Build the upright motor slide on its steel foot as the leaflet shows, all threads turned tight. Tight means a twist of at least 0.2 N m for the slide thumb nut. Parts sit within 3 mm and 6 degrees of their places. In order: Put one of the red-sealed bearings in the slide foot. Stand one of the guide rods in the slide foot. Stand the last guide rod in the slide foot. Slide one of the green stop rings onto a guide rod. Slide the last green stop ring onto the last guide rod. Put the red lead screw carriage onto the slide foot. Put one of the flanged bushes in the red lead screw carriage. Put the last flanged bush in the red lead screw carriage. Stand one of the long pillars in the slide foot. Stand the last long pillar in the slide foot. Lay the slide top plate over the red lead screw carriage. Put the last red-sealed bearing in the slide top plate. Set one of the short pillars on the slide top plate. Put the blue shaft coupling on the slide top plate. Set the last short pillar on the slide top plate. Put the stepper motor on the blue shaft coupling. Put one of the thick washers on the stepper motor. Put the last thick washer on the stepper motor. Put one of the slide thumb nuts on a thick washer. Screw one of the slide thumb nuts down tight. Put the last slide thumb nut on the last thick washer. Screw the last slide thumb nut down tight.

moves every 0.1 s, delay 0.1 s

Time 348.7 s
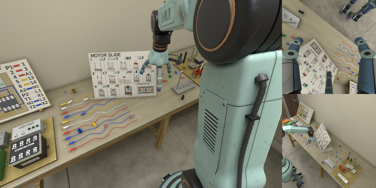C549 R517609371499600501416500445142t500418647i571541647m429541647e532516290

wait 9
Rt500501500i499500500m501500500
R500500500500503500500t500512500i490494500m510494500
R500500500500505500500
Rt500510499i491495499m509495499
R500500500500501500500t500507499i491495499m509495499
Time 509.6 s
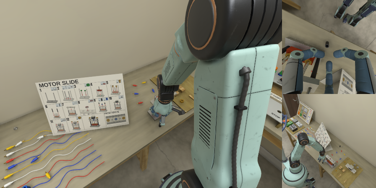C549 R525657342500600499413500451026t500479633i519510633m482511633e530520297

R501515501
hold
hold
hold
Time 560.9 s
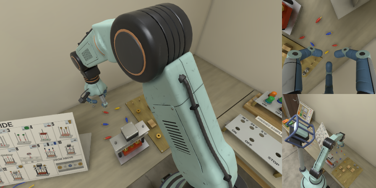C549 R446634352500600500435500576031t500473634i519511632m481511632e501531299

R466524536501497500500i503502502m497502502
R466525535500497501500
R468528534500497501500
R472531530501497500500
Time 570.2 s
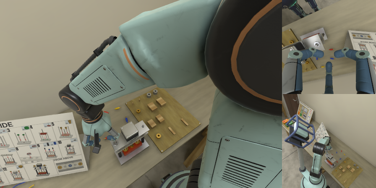C549 R461625301500600500403500525030t500477632i520511632m480512632e526512271

R488512503500493501500
R496506501
R500501500
hold
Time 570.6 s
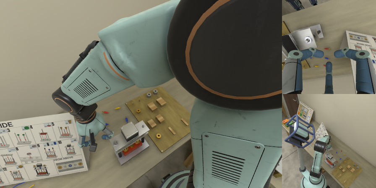C549 R456628302500600500401500517030t500477632i520511632m480512632e520514274

hold
B499502500
B496507500
B492513500
B487519500
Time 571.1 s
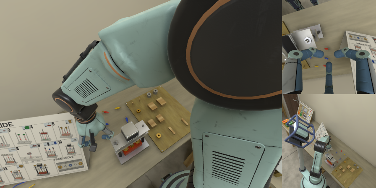C549 R456628302500600500401500517030t500477632i520511632m480512632e520514273

R499500498 B483525500
B481530500
B479533500
B479533500
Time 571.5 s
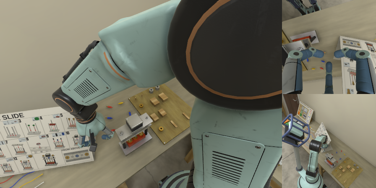C549 R456628302500600500401500517030t500477632i520511632m480512632e520514273

B479533500
B480531500
B482528500
B485524500
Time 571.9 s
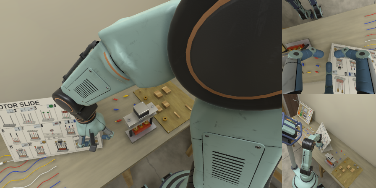C549 R456628302500600500401500517030t500477632i520511632m480512632e520514274

B488518500
B492511500
B497505500
B500503500
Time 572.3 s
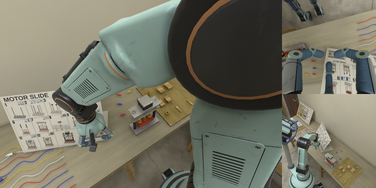C548 R456628302500600500401500517030t500477632i520511632m480512632e520513274

B501506500
B500511500
B500517500
B500522500
